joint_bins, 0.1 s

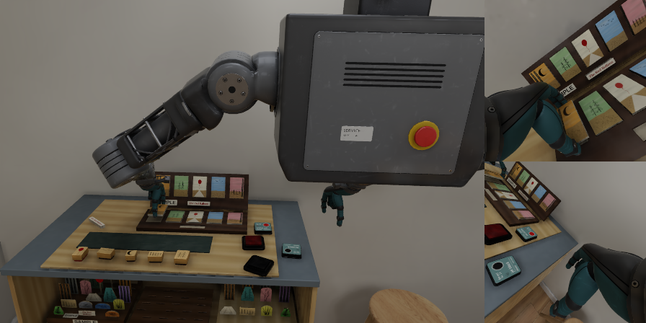R joints 49 42 -95 119 11 -64 75, 394 -60 123, -1 0 -100, 94 34 -1, 53, tips 15 0 124, 15 93 125, 6 44 74, -10 40 66. L joints 9 54 -21 68 66 -33 -9, 522 559 61, 0 0 -100, -100 -3 0, 80, tips 15 0 125, 24 -95 126, 7 -95 125, -10 -42 56. Torso joints 592. Base. Camera -620 209 652, 95 3 -33, 4 -100 2

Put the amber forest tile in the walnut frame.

128 128 128 128 128 128 128 142 128 128 128 128 128 128 128 128 128 128 128 128 129 126 128 125 129 129 126 173 128 128 128 128 128 128 128 128 128 128 128 128 128 128 128 128
